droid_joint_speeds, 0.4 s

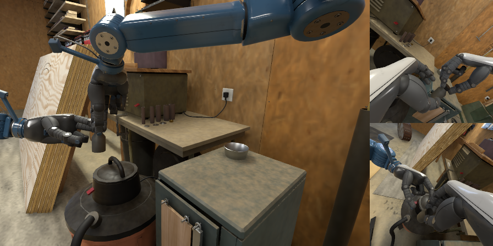R joints 67 26 -96 112 34 -64 74, 592 100 175, -10 9 -99, 89 44 -5, 16, tips 22 44 177, 34 82 178, 9 80 177, -15 61 79, -31 59 72. L joints 16 45 -42 84 141 -46 -23, 607 152 139, -33 -92 -20, -94 33 1, 56, tips 21 -28 177, 34 -105 178, 9 -105 178, -14 -57 94, -30 -55 84. Torso joints 400. Camera 53 -195 345, 96 5 -26, 6 -100 3

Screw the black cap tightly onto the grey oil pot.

[0.00, 0.00, 0.00, 0.00, 0.00, 0.00, 0.00, 0.99, 0.000, 0.000, 0.000, 0.000, 0.000, 0.000, 0.000, 0.000, 0.000, 0.000, 0.000, 0.000, 0.000, 0.000, 0.000, 0.00, 0.00, 0.00, 0.00, 0.00, 0.00, 0.00, 0.59, 0.000, 0.000, 0.000, 0.000, 0.000, 0.000, 0.000, 0.000, 0.000, 0.000, 0.000, 0.000, 0.000, 0.000, 0.000, 0.000]
